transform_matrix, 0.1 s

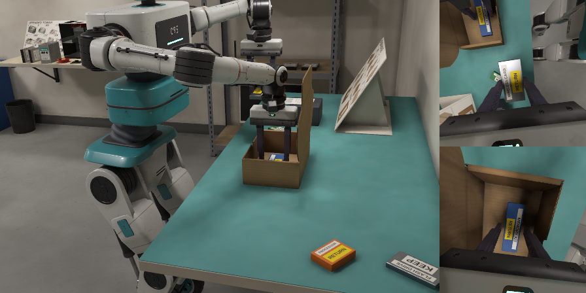R 461 -31 824, 0 0 -100, -100 -9 0, 62. L 354 200 973, 0 0 -100, -100 -10 0, 57. Base. Camera 804 -1227 1379, -37 85 -38, 92 38 -5
right matrix: 0.091 -0.996 0.002 0.461 -0.996 -0.091 0.001 -0.031 -0.001 -0.002 -1.000 0.824; gripper: 0.062
left matrix: 0.096 -0.995 0.000 0.354 -0.995 -0.096 0.000 0.200 0.000 0.000 -1.000 0.973; gripper: 0.057
base: 0.000 0.000 0.000

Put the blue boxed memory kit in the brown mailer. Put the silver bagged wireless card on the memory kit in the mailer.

right matrix: 0.090 -0.996 0.001 0.457 -0.996 -0.090 0.001 -0.035 -0.001 -0.001 -1.000 0.868
left gripper: 0.054
